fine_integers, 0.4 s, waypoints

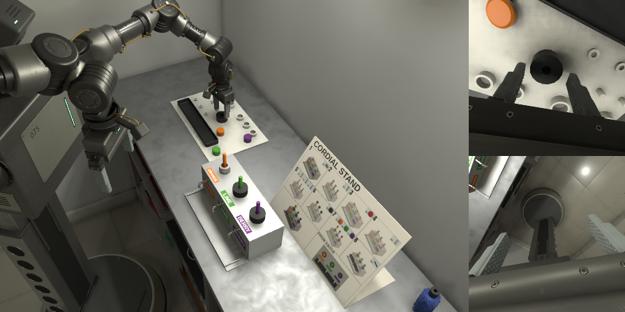R 380 -140 511, 0 0 -100, 0 -100 0, 110. L 417 614 54, 0 0 -100, -77 64 0, 60. Base. Camera 752 -681 1171, -15 68 -72, 98 21 0
37986,-13999,51078,-31413,-1,-17,11000,41750,61378,5381,-13359,28410,45,5987,0,0,0

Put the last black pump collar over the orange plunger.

38051,-14010,51040,-31414,-1,-2,11000,41768,61362,2388,-13347,28404,43,5986,12,1,0
